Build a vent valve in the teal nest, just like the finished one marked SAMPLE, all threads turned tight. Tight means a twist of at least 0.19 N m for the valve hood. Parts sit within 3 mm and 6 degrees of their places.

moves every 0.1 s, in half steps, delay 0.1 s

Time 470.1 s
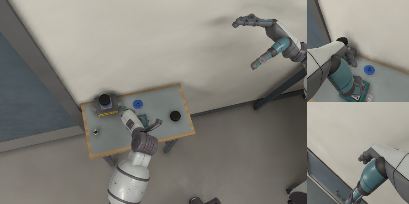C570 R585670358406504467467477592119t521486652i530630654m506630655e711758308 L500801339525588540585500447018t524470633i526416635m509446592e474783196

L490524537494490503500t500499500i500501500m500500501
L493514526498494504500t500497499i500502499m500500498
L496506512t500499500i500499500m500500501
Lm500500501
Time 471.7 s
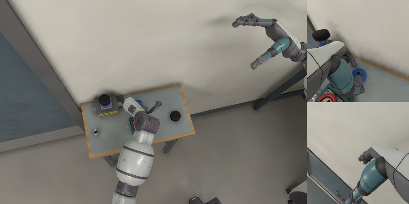C570 R585670358406504468468477592119t521486652i530630654m506630655e711758308 L500820358521590538587500452016t524467633i526416635m509446593e484787213

L503516506t500497499i500502499m500500498
L501508503t500498500i500502500m499500500
Lt500499500i500501500m500500499
Lt500498500i500502500m500500498
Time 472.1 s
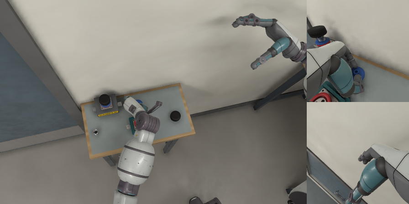C570 R585670358406504467468477592119t521486652i530630654m506630655e711758308 L500822359521590538587500452012t524464633i526418635m509446592e485788213

Lt500499500i500502501m500500501
Lt500497500i501504501m500500501
Li501504501
Lt500497500i501505500
Li500505500
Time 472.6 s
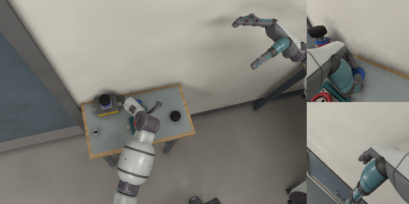C570 R585670358406504467468477592119t521486652i530630654m506630655e711758308 L500822359521590538588500452007t524462633i527423636m509446593e485788213

Lt500498500i500505500
Lt500497500i500505500
Lt500497500i501505500
Lt500500499i500501499
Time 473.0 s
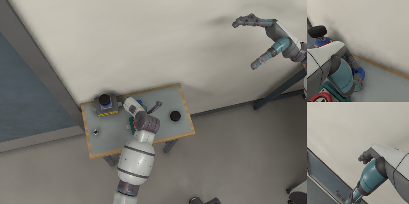C570 R585670358406504467467477592119t521486652i530630654m506630655e711758308 L500822359521590538587500452003t524460633i527428636m509446593e485788213

Lt500498498i500503497m500500497
Lt501496497i501504496m500501496
Li501504498
Lt500494499i501505499m500500496
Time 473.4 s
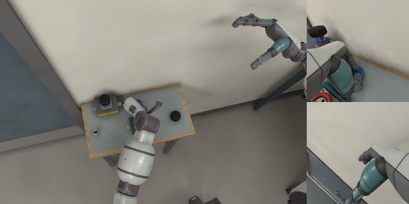C570 R585670358406504467467477592119t521486652i530630654m506630655e711758308 L500822359521590538588500452002t525460632i527429634m509446590e485788213

Lt500495499m500500496
Lt500495499m500500496
Lt500494498m500500496
hold
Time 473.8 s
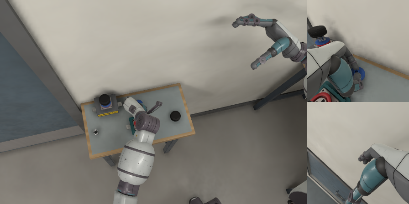C570 R585670358406504467468477592119t521486652i530630654m506630655e711758308 L500822359521590538588500452001t525459633i527429636m509446585e485788213

L500494500i501506497m500500496
L501482498
L500464491500506500500t501495498m500499497
L500450482500514500500
